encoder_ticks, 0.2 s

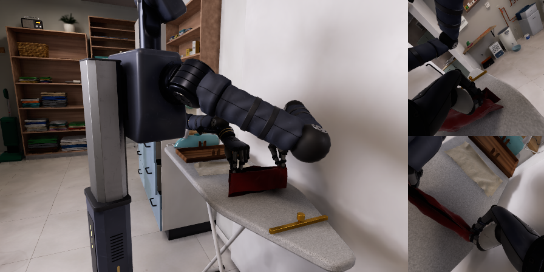R joints 51 50 -53 104 76 -87 -33, 476 -239 975, -8 -36 -93, 20 91 -36, 0, tips 16 32 124, 21 47 124, 6 43 124, -10 43 56, -22 42 51. L joints 54 12 -85 109 67 -40 -14, 284 -196 976, -8 -35 -93, 20 91 -36, 0, tips 15 -32 123, 24 -44 124, 5 -43 123, -10 -43 56, -22 -42 51. Torso joints 780. Base. Camera -295 -763 1289, 59 78 -23, 80 -60 3
2623,2617,1449,3232,2915,1056,1672,0,16,32,124,21,47,124,6,43,124,-10,43,56,-22,42,51,2664,2183,1076,3290,2814,1588,1892,0,15,-32,123,24,-44,124,5,-43,123,-10,-43,56,-22,-42,51,780,0,0,2048

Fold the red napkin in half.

2625,2547,1408,3200,2850,1057,1706,0,17,49,118,20,36,120,5,37,120,-10,42,56,-21,41,51,2635,2257,1062,3295,2877,1649,1779,0,17,-50,117,20,-37,121,4,-36,119,-10,-43,56,-22,-42,51,780,0,0,2048
